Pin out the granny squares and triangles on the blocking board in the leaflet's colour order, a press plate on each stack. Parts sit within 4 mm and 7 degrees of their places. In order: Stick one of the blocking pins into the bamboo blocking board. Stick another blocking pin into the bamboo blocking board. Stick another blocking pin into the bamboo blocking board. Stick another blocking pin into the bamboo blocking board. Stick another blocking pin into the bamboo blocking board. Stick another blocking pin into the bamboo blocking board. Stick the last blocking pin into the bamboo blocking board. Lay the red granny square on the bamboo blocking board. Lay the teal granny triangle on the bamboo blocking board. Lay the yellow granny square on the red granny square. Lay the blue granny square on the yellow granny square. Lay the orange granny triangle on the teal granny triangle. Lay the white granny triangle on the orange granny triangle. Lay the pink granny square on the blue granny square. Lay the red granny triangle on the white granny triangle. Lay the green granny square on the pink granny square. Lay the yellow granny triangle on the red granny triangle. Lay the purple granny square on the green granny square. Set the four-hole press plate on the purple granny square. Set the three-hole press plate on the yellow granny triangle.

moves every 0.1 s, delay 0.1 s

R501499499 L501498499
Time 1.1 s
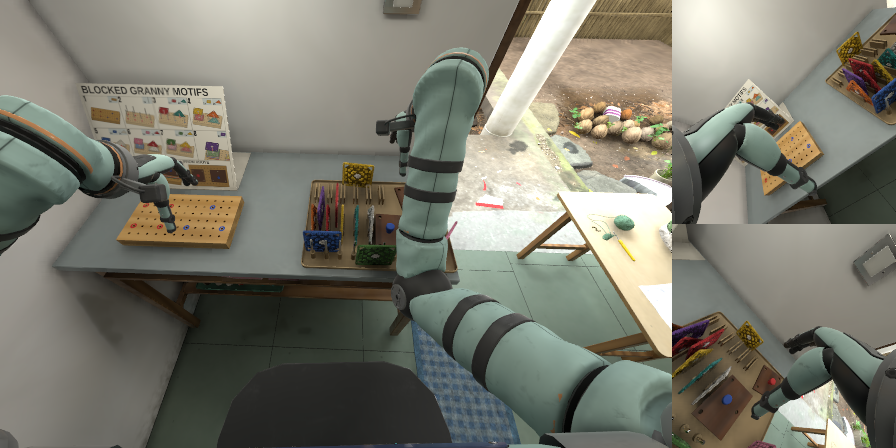C554 R531585354500600500499500600081t513490603i518589604m503590605e533599286 L435581319500600500501500400081t513510603i518411604m503410605e377573268 E499549

Re505501502
R501498499e512502504
Re514502504
hold
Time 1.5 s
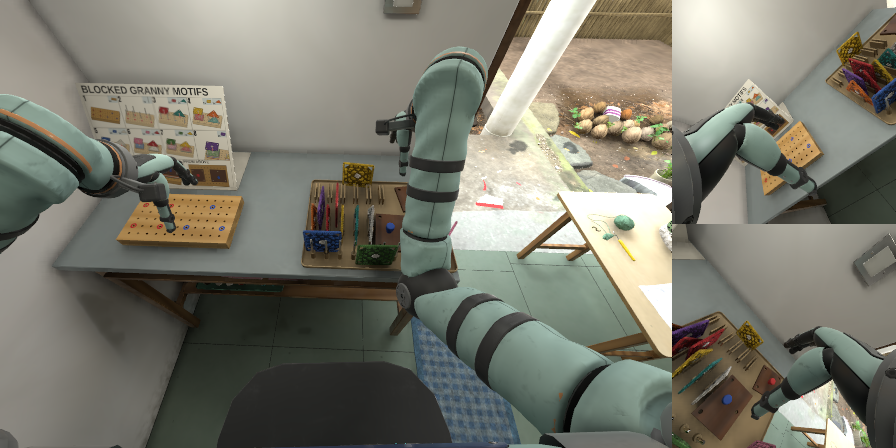C554 R531585354500600500499500600081t513490603i518589604m503590605e537599287 L435581319500600500501500400081t513510603i518411604m503410605e377573268 E499549

hold
hold
B500500499
B500499493
B501498482
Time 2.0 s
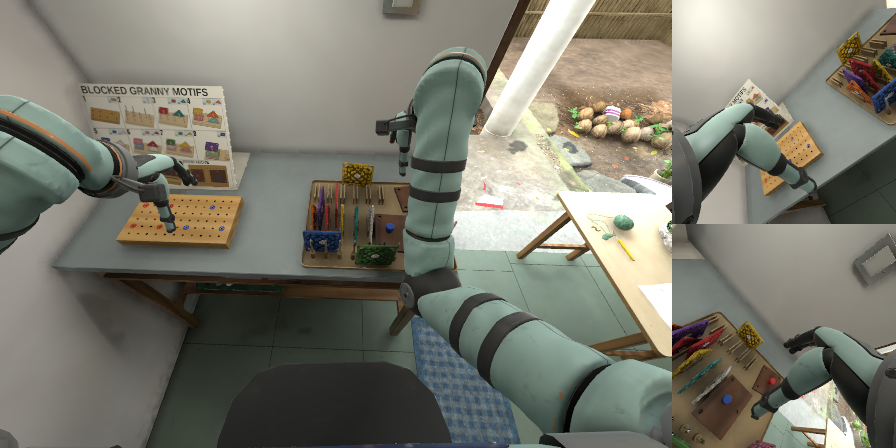C554 R531585354500600500499500600081t513490603i518589604m503590605e537599287 L435581319500600500501500400081t513510603i518411604m503410605e377573268 E499549

B502498469
B502497456
B502495446
B503495438
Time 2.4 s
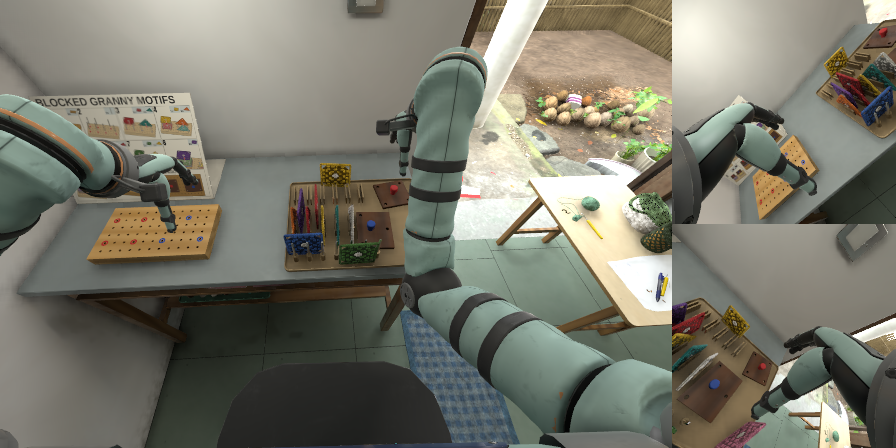C554 R531585354500600500499500600081t513490603i518589604m503590605e538599287 L436582319500600500501500400081t513510603i518411604m503410605e377573268 E499549

B503495432
B503494428
B503494427
B503494428
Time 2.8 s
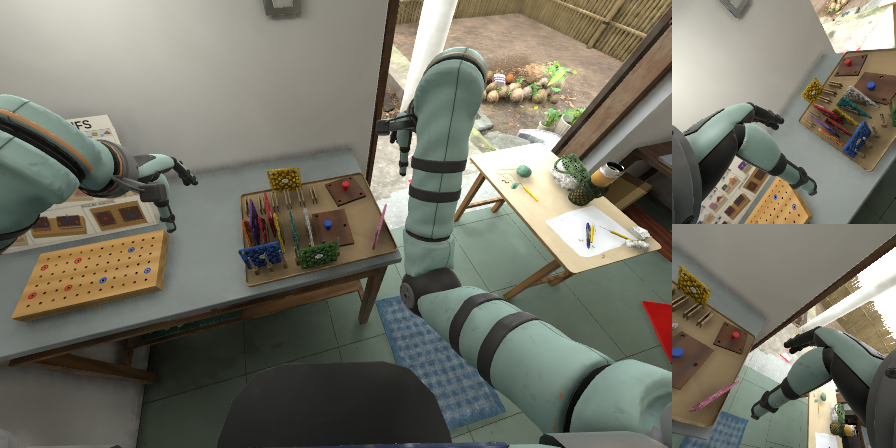C554 R531585354500600500499500600081t513490603i518589604m503590605e537599287 L435581319500600500501500400081t513510603i518411604m503410605e377573268 E499549

B503494432
B503495439
B502496448
B502496458
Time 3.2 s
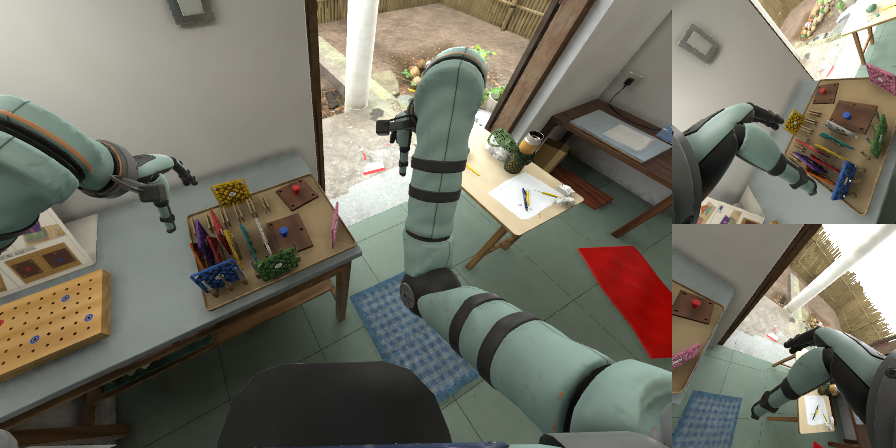C554 R531585353500600500499500600081t513490603i518589604m503590605e536599287 L435581319500600500501500400081t513510603i518411604m503410605e376573268 E499549

B502497469
B501499482
hold
hold
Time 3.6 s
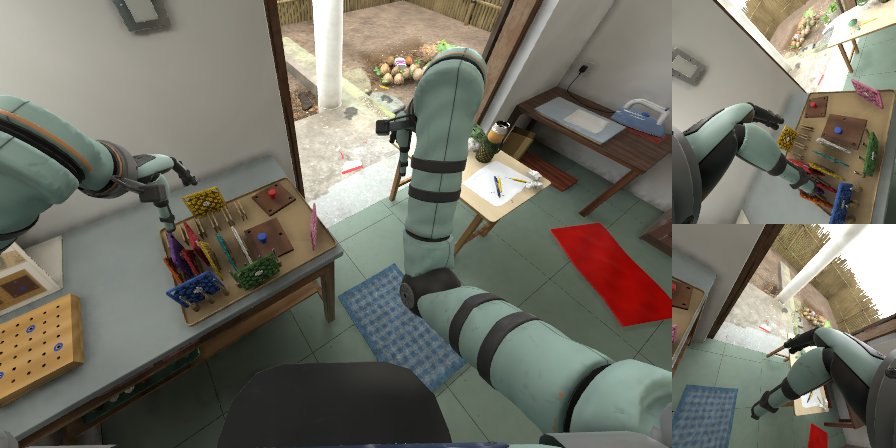C554 R531585353500600500499500600081t513490603i518589604m503590605e536599287 L435581319500600500501500400081t513510603i518411604m503410605e376573268 E499549

B500500500 E501500
E514503
E539509
E565515
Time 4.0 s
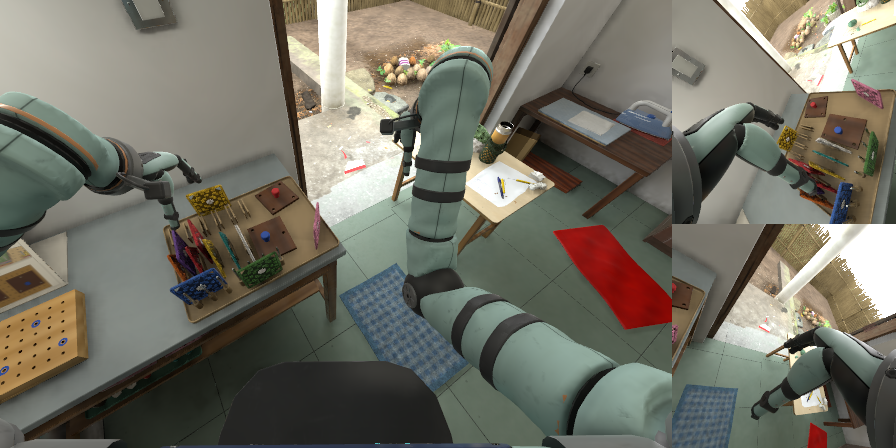C555 R538585352500600500505500600081t513490603i518589604m503590605e540599285 L441581323500600500495500400081t513510603i518411604m503410605e379573276 E502550

E577518
E566515
hold
hold
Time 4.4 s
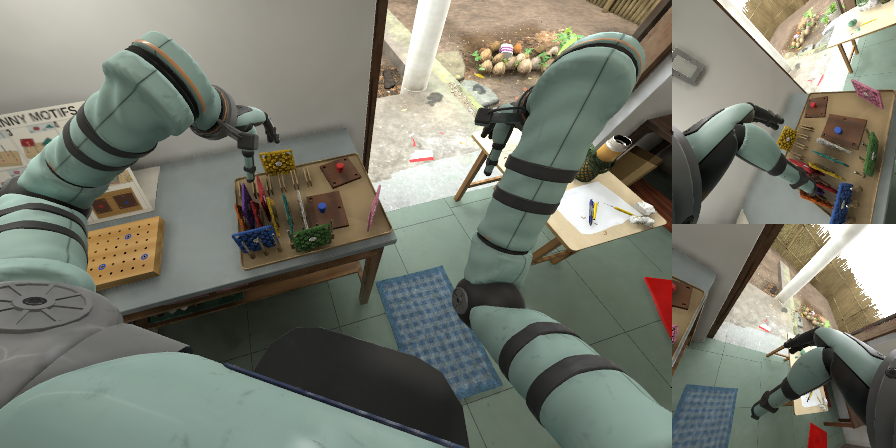C558 R571584336500600500533500595081t513490603i518589604m503590605e554598272 L469580336500600500467500406081t513510603i518411604m503410605e397572308 E519554

hold
hold
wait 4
Li499500500m500511500
Li497500500m500533492
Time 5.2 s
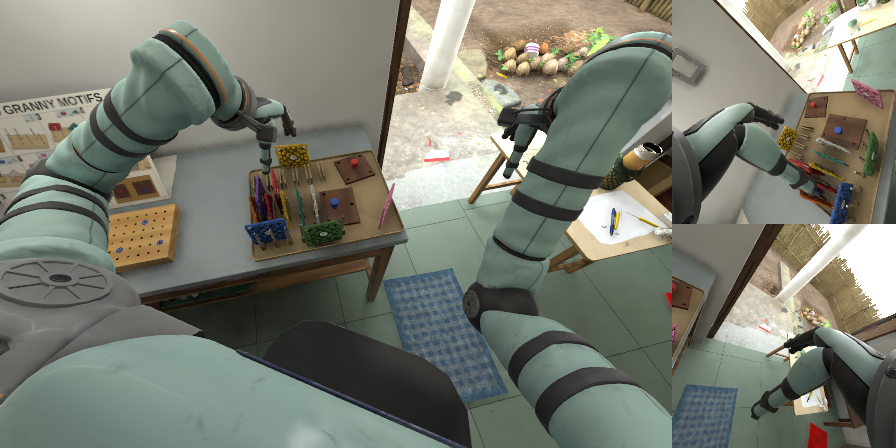C558 R573583335500600500535500594081t513490603i518589604m503590605e555598271 L472580337500600500465500406081t513510603i518411604m503411605e398572310 E520554

Li496500500m501548473
Li496500500m502540461
Lm502521466
hold
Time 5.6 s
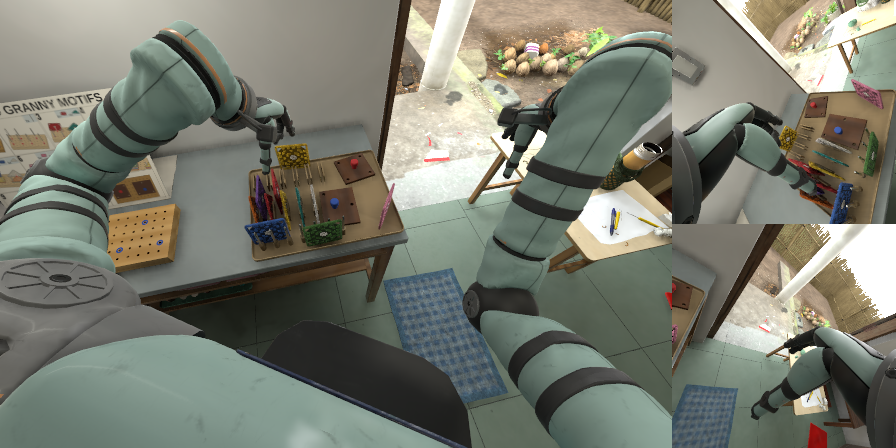C558 R573584335500600500535500594081t513490603i518589604m503590605e555598271 L472580337500600500465500406062t513510603i514411604m505461575e398572310 E520554

Lm500501493
hold
R502500497 L502500499500501500500t500496501i500505501
R506502493500499501500 L505505499498503500500t500490501i500510501
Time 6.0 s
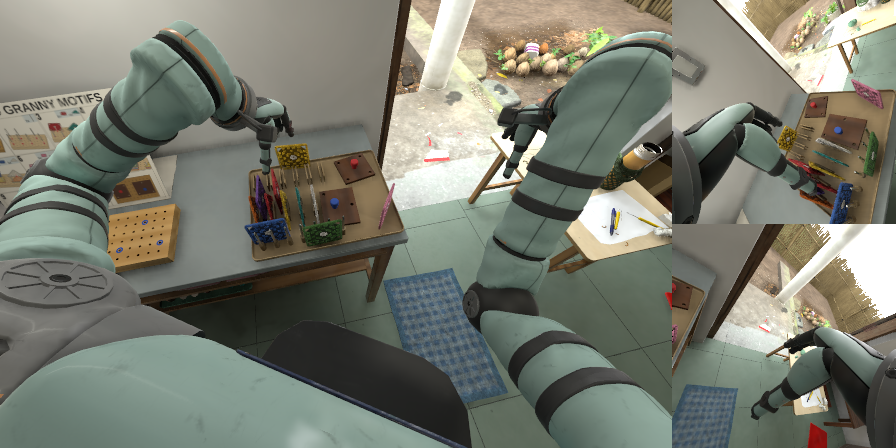C558 R573584335500600500534500594081t513490603i518589604m503590605e555598271 L472580337500600500465500406060t513510603i513412604m505463563e399572310 E520554

R509504490501499502500e509507494 L508510499497505500500t500489501i500512501
R511506488501499502500e515509492 L511513500496507500500t500487500i500509499
R512507486500498503500e515509491 L512514500495509500500t500488500i500508499
R514508484500497504500e515509489 L513516501495511500500t500488500i500510500
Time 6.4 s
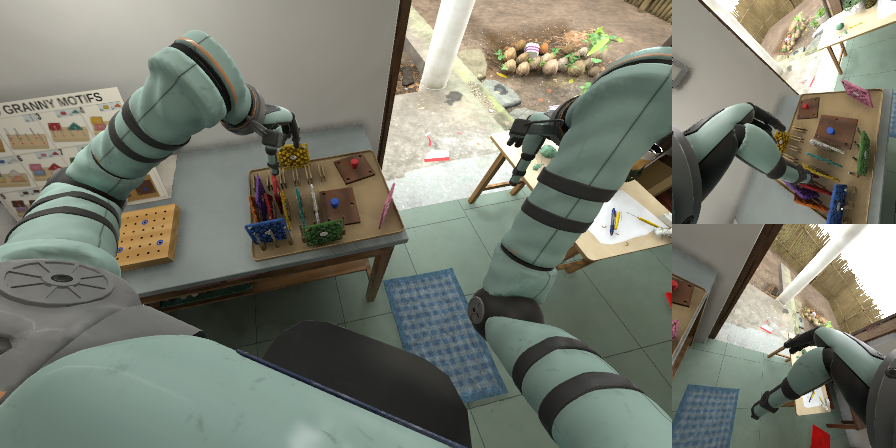C558 R577586331498600501533500595081t513490603i518589604m503590605e560602267 L475585337500600494457494410040t513497605i513426605m505463563e403580310 E520554

R517509482501496505500e516510486 L514518501494513499500t500487500i500512500
R517510480501496506500e517511485 L516519501493515499500t500489500i500512500
R518511480501495506500e521511483 L517519502493516498500t500491500i500512500
R519511480501495506500e527511480 L517519502493517497500t500491500i500505500
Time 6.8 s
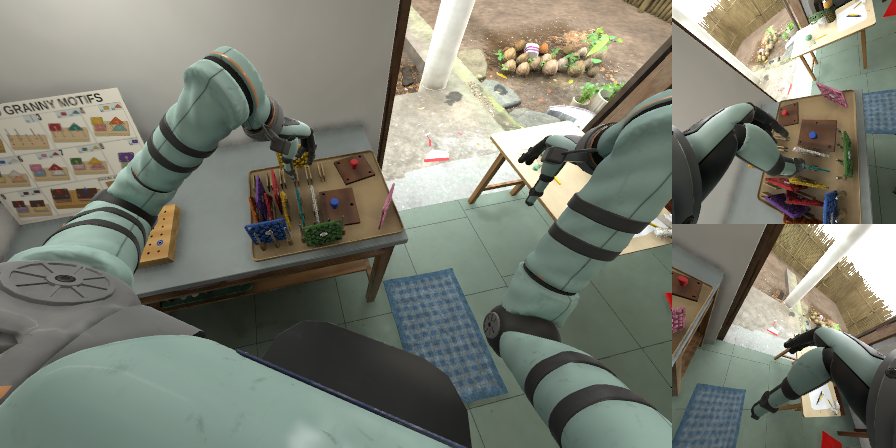C558 R583591323490599502527501596081t513490603i518589604m503590605e567607260 L482594338499599484438486422019t513483605i513440605m505463563e411591308 E520554

R519511480501495506500e532510475 L516518502493517497500t500492500i500506500
R519512480500495507500e535508472 L515518501493517497500t500496500
R518511479501495508500e534506469 L515518501494518496500t500499499i500503499
R518511479501495507500e531505468 L514518501494518495500t501488496i502514496m500500498
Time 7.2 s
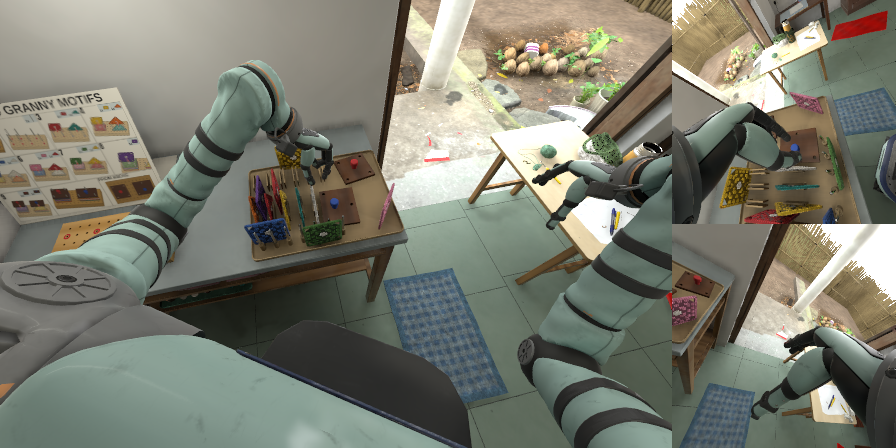C558 R590596316482598502520502598081t513490603i518589604m503590605e578610251 L488602339498596474422482441009t513476605i513446606m505463563e418597307 E520554

R518511480501494507500e525503470 L513518501494517494500t500499500i500502500m501500500
R518511480501494507500 L512519501494517493500t500491498i501508498m500500499
R518511480501495507500 L511520500494517493500t499504502i499494502m500500501
R517511481501496506500 L510520500495516493500i499495501
